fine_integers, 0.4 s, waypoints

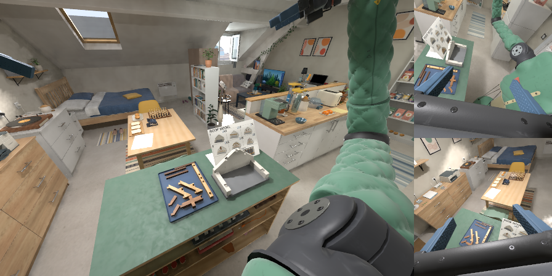R 470 -601 1680, 83 36 -43, 41 -91 3, 110. L 475 47 1588, -26 -80 -53, -96 26 9, 110. Base. Camera 131 -71 1610, 68 -49 -54, -59 -81 -1
46982,-60147,168015,-24412,-5495,-15511,11000,47462,4663,158831,13873,-17205,6651,11000,0,0,0

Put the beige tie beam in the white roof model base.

47111,-59290,168343,-24451,-5529,-15513,11000,47597,5500,158786,13834,-17159,6694,11000,2011,10202,-9
